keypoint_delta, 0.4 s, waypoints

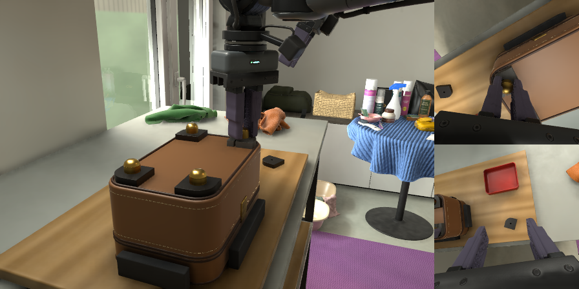R 151 71 764, -47 88 4, 32 13 94, 63. L 42 161 545, 0 100 0, -86 0 -51, 18. Base. Camera 319, 0 33 95, 100 0 0

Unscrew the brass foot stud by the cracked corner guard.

R500500499 L500500499528500491472500510 B500500500
